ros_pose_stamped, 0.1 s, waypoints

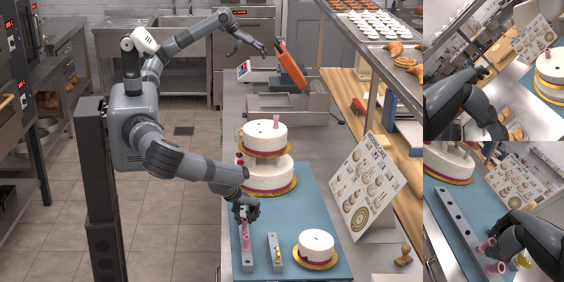R 411 -240 132, 0 0 -100, 95 31 0, 19, tips 17 25 124, 25 61 125, 6 60 125, -13 40 67. L 545 512 482, 0 0 -100, -96 27 0, 96, tips 17 37 106, 32 -130 106, 6 -131 107, -20 -130 104. Base. Camera 148 -1612 1138, 10 89 -45, 99 -12 -2
right_pose: {position: {x: 0.4111, y: -0.2404, z: 0.1318}, orientation: {x: 0.586, y: 0.811, z: -0.001, w: 0.000}}
right_gripper: {position: 0.0187}
right_thumb: {thumb_x: 0.0170, thumb_y: 0.0251, thumb_z: 0.1239}
right_index: {index_x: 0.0247, index_y: 0.0608, index_z: 0.1247}
right_middle: {middle_x: 0.0056, middle_y: 0.0599, middle_z: 0.1245}
right_ring: {ring_x: -0.0131, ring_y: 0.0400, ring_z: 0.0666}
left_pose: {position: {x: 0.5451, y: 0.5120, z: 0.4817}, orientation: {x: -0.606, y: 0.795, z: 0.001, w: 0.002}}
left_gripper: {position: 0.0960}
left_thumb: {thumb_x: 0.0166, thumb_y: 0.0370, thumb_z: 0.1061}
left_index: {index_x: 0.0318, index_y: -0.1295, index_z: 0.1062}
left_middle: {middle_x: 0.0056, middle_y: -0.1311, middle_z: 0.1071}
left_ring: {ring_x: -0.0205, ring_y: -0.1302, ring_z: 0.1043}
base: {forward: 0.0000, left: 0.0000, turn_left: 0.000}

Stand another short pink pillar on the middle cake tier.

right_pose: {position: {x: 0.4222, y: -0.1988, z: 0.1972}, orientation: {x: 0.582, y: 0.813, z: -0.001, w: -0.001}}
right_gripper: {position: 0.0003}
right_thumb: {thumb_x: 0.0179, thumb_y: 0.0389, thumb_z: 0.1212}
right_index: {index_x: 0.0247, index_y: 0.0573, index_z: 0.1233}
right_middle: {middle_x: 0.0056, middle_y: 0.0548, middle_z: 0.1225}
right_ring: {ring_x: -0.0131, ring_y: 0.0400, ring_z: 0.0636}
left_pose: {position: {x: 0.5445, y: 0.5123, z: 0.4819}, orientation: {x: -0.608, y: 0.794, z: -0.002, w: -0.003}}
left_thumb: {thumb_x: 0.0167, thumb_y: 0.0371, thumb_z: 0.1062}
left_index: {index_x: 0.0314, index_y: -0.1292, index_z: 0.1069}
left_middle: {middle_x: 0.0056, middle_y: -0.1311, middle_z: 0.1079}
left_ring: {ring_x: -0.0203, ring_y: -0.1303, ring_z: 0.1042}
